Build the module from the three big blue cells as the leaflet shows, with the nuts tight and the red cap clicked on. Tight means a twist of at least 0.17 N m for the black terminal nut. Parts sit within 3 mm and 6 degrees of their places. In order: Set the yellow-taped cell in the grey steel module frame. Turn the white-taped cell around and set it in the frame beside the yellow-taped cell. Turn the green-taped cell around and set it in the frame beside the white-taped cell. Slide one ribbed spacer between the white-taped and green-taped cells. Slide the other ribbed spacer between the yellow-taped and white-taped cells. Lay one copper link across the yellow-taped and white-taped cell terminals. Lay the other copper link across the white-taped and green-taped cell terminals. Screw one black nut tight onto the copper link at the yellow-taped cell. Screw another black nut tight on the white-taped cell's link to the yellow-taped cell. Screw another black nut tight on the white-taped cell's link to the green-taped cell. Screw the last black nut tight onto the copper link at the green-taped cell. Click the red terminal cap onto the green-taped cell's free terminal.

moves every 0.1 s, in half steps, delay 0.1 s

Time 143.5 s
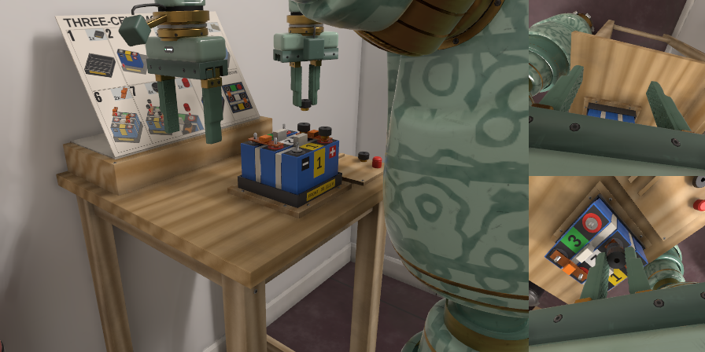C522 R519546453500600500588500547021e569471495 L476543395500600499427501568080e461476326

R445510428500422500500
R454520441500436500500
R473530465499460501500
R491534487
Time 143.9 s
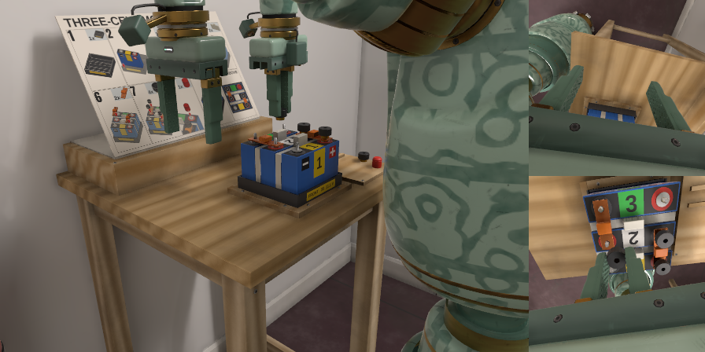C522 R508549439501600501553499585021e557473485 L476543395500600499427501568080e461476326

R500522500
R501508501
hold
hold
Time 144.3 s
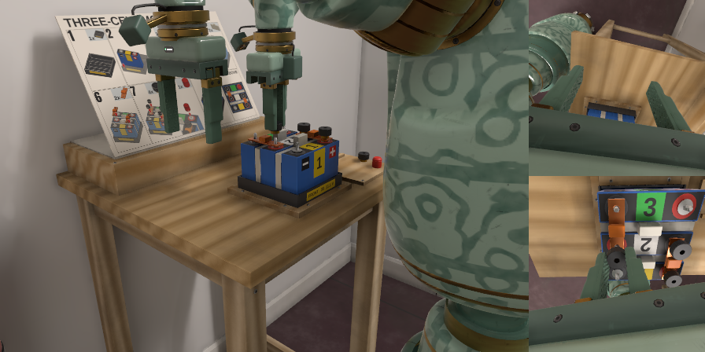C522 R507553438500600500550500586021e557475485 L476543395500600499427500568080e461476326

R501506501
R501512501500500497500
R501514499
R501512499
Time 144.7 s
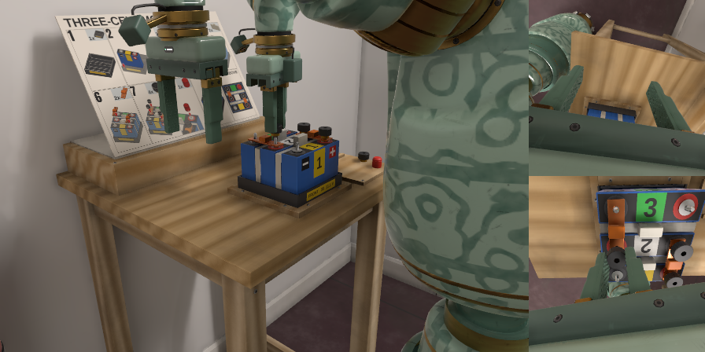C522 R507555438501600500551500586021e556476485 L476543395500600499427501568080e461476326

R501510499
R500510500
R500506500
hold
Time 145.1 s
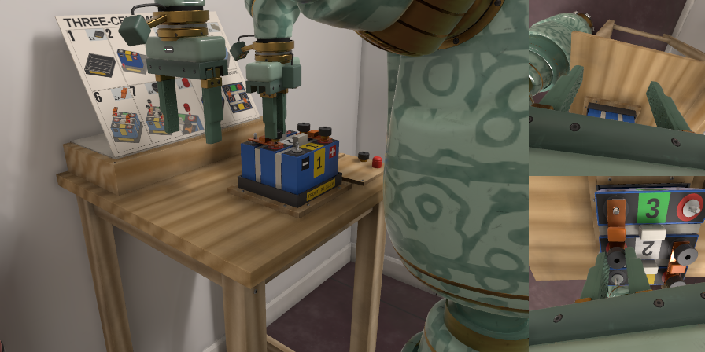C522 R507557438501600500550500586021e556478485 L476543395500600499427500568080e461476326

hold
R500502500500524500500
R500502500501554501500
R500502500501580501500
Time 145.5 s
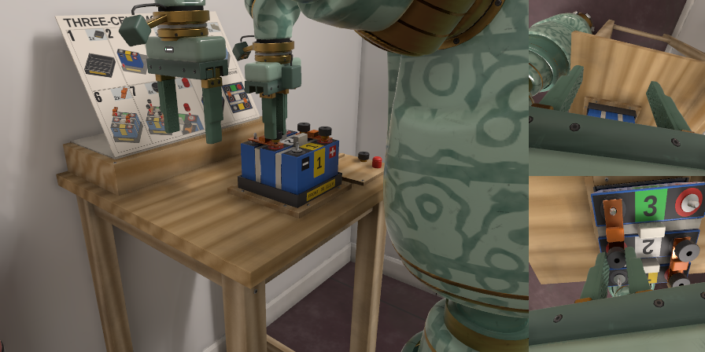C522 R507557438501600500565499576021e556478485 L476543395500600499427500568080e461476326

R500502500501600501500
R500502500500610500500
R500502500500614500500
R500502500501614501500
